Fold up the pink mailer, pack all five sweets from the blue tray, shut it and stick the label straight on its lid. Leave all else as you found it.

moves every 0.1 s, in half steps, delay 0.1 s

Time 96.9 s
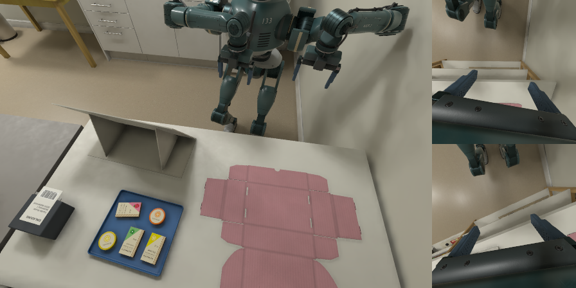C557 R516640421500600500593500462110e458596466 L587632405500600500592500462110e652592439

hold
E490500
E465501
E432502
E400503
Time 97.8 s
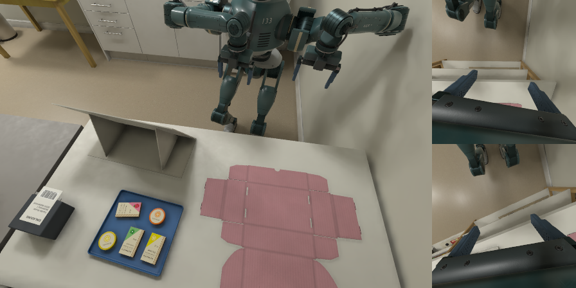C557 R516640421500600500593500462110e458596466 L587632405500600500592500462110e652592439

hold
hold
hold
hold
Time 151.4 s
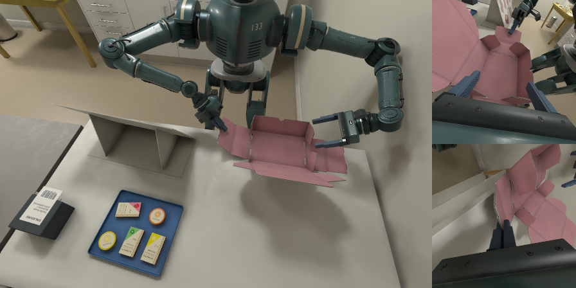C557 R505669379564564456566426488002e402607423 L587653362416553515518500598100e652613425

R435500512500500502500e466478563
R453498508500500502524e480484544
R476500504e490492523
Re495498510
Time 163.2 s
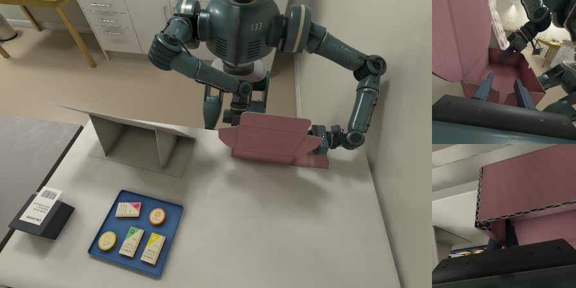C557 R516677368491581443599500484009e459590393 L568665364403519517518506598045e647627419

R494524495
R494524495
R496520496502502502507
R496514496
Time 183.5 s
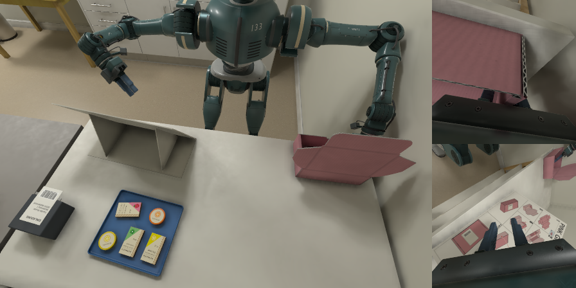C557 R415641404557571459569431477030e396624497 L633679339491584446599500484030e655605436

L503444527504500501500
L503412527520502497500
L492402523536504494500
L459416521536504494500
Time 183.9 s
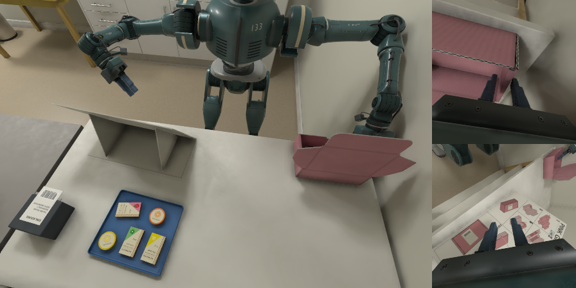C557 R415641404557571459569431477030e396624497 L634666344492588454599500483030e655601440

L422444523529502495500
L393470528
L375484530
L365492529500504500500
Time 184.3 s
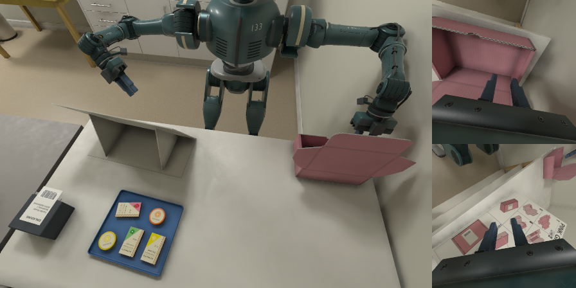C557 R415641404557571459569431477030e396624497 L621656348494595469598500482030e655605434

Re500500500 L362496524e482530436
L362500519497506501500
L362500519496506501500
L366502521497506501500
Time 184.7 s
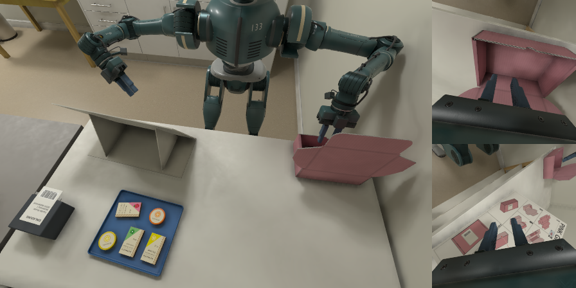C557 R415641404557571459569431477030e396624497 L592655353494594468598500480030e651611421

L364500520497504503496
L364500520497504503500
L366500514496506501500
L377502493e405522409
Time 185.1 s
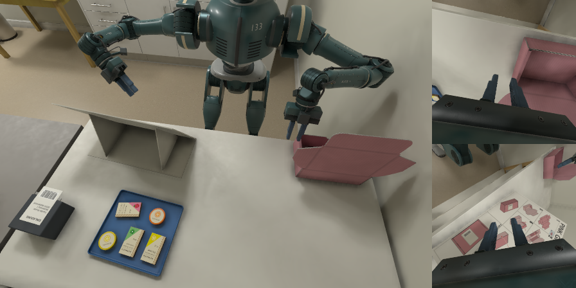C557 R415641404557571459569431477030e396624497 L564655357491594466597500477026e638620401

L396504463497504501500
L421506423
L439508391
L451510375
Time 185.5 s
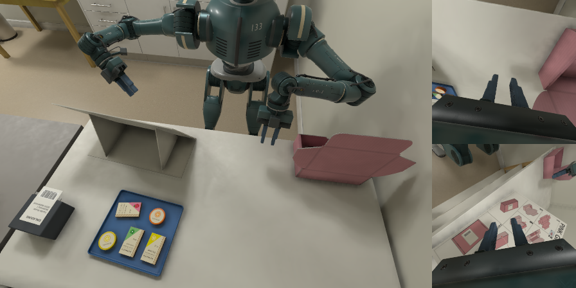C557 R415641404557571459569431477030e396624497 L542656350491593464597500474026e618624384

L452510371
L452510371499500502500
L454508371
L461508389e419478476
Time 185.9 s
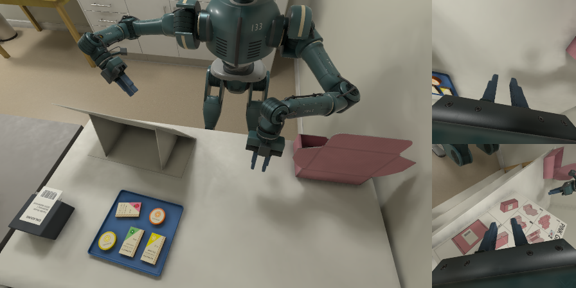C557 R415641404557571459569431477030e396624497 L531658324491593465597500474026e602623377

L470506415e432478482
L486504450
L498502480
hold
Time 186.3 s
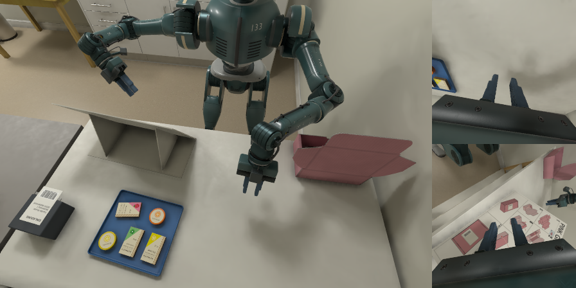C557 R415641404557571459569431477030e396624497 L524659307491593465597500474026e587620373

hold
hold
hold
B500498499
B501494499
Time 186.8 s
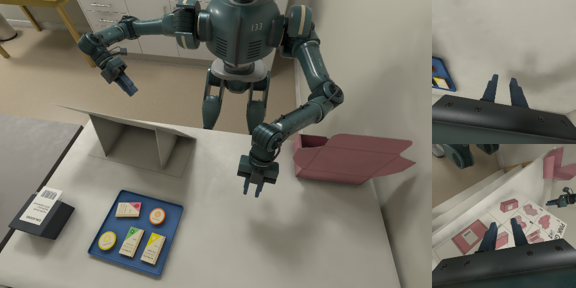C557 R415641404557571459569431477030e396624497 L525659306490593464597500474026e587620373

B503489499
B505483500
B506477499
B507472499
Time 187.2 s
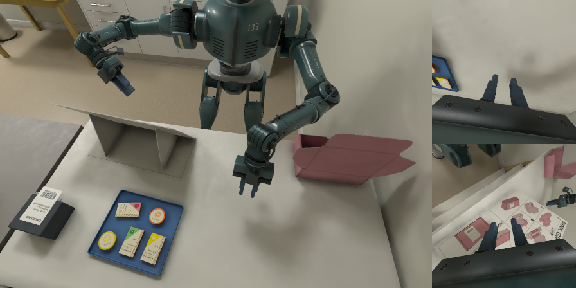C557 R411641404557571459569431477030e392624497 L520659306490593464596500474026e583620373

B508468498
B509465499
B509463498
B509463498
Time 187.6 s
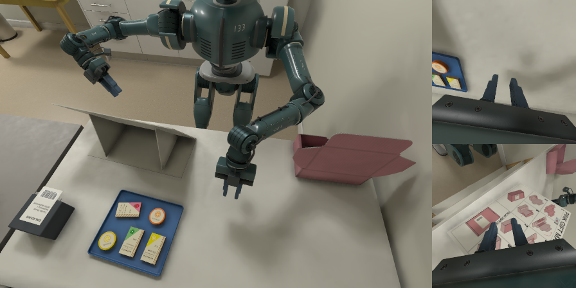C557 R398641404557571459569431477030e379624497 L506659305490593464596500473026e569620371

B509464498
B509464499
B509467499
B508470499
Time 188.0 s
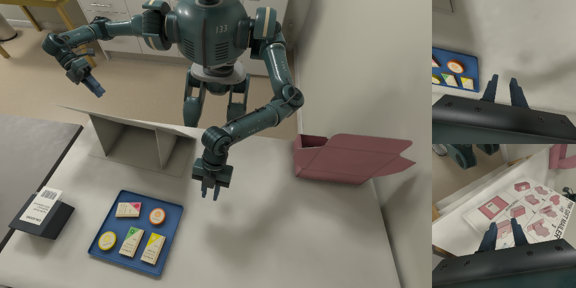C557 R381641403557571458569431477030e363624496 L490659304490593464596500473026e553620370

B507474499
B505479499
B504485499
B502491499
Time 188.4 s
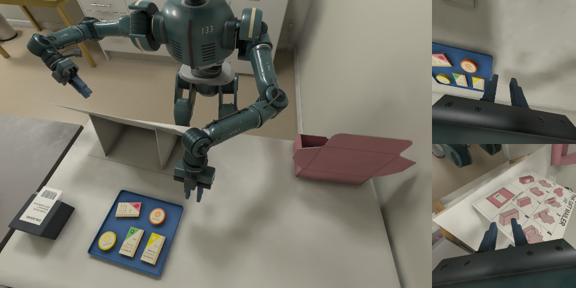C557 R370641402557571458568431476030e351624496 L477659303490593464596500473026e541620369

hold
hold
hold
hold
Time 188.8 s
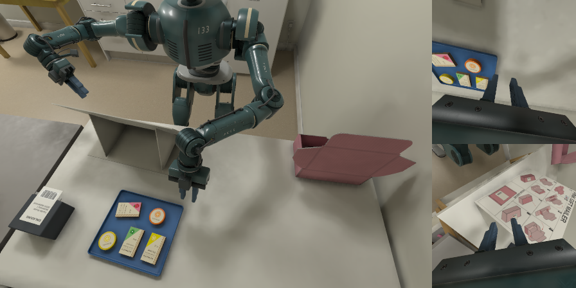C557 R367641403557571458568431476030e349624496 L475659303490593464596500472026e539620369

hold
L483530488
L466562476
L457586471
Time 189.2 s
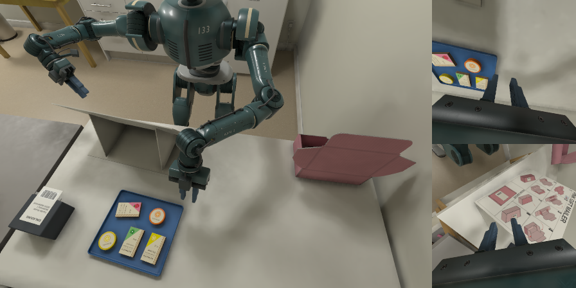C557 R367641403557571458569431476030e349624496 L474661302489593464596500473026e537620369

L460588470
L470578475
L482556484
L494532492
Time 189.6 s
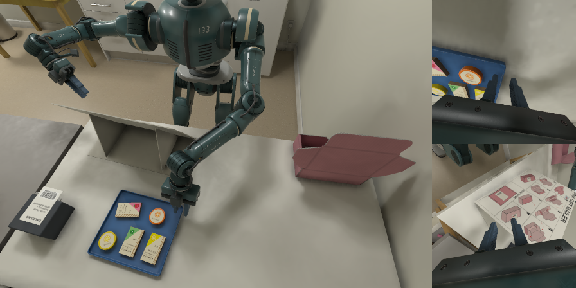C557 R367641402557571458569431476030e349624496 L466678296490593465596500472026e524626370

hold
hold
L500502500500500500474
hold
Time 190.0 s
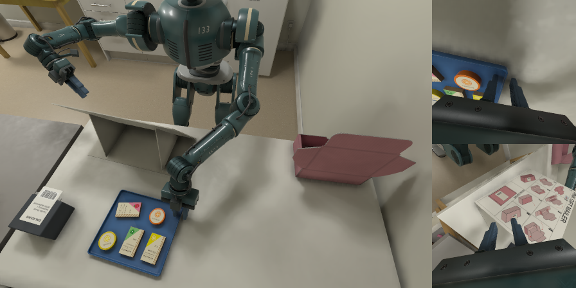C557 R367641403557571458569431476030e349624496 L465682295489593464596500472026e521627371

hold
hold
hold
hold
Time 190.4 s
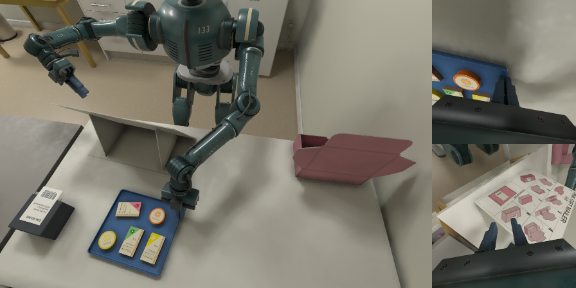C557 R367641403557571458569431476030e349624496 L466682295490593464596500472003e521627371

L502502501
L514502503
L534500505
L565500509
L589500511500498500500e598508503
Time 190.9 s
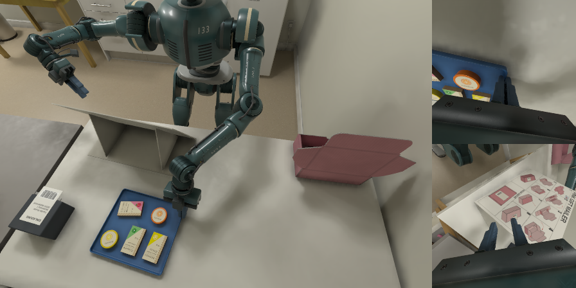C557 R367641403557571458568431476030e349624496 L468682296490593464596500472002e525628370

L599500514e606504510
L599500514
L599500514
L601500513
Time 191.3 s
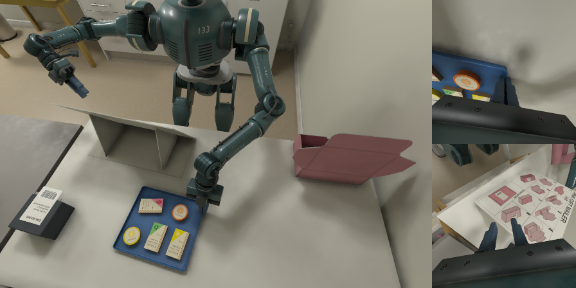C557 R367641403557571458568431476030e349624496 L487682299490593464596500473002e545630372

L600498510
L599498506
L601498502
L597498501e562486529
